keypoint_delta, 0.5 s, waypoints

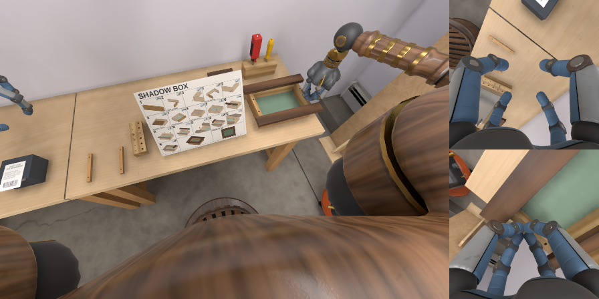R 421 644 591, 0 100 0, -27 0 96, 7, tips 0 -13 178, 13 -1 178, 0 13 179, -14 0 179. L -686 437 335, 0 100 0, -99 0 -10, 85, tips 0 53 179, 53 0 179, 1 -52 178, -52 0 178. Base. Camera 741, 0 91 42, 100 0 0

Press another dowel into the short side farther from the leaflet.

R499497500502500495500500504t500499501i502501500m500501500r499500500 L500500500495500499504500500t500500500i500500500m501500500r500500500 B500500500
